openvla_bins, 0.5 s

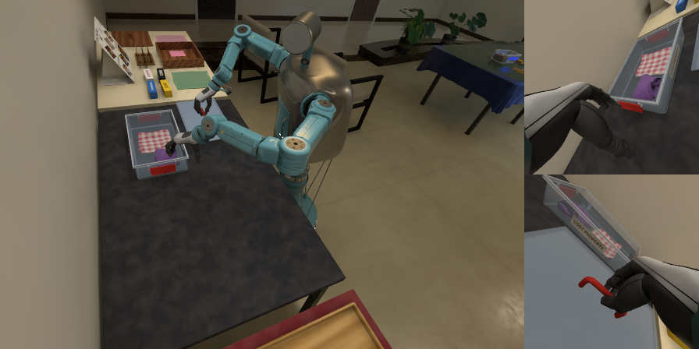R -308 -325 1393, -16 72 68, -89 19 -41, 5, tips 16 37 124, 23 58 126, 6 57 125. L -296 -70 1013, -23 68 69, 96 29 2, 88, tips 15 4 125, 24 -99 125, 6 -98 125. Base. Camera 850, 12 -71 -69

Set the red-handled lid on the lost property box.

134 91 87 128 128 128 0 128 128 128 128 128 128 128 128 128 128 127 129 128 131 131 235 128 128 128 128 128 128 128 128 128 128 128 128
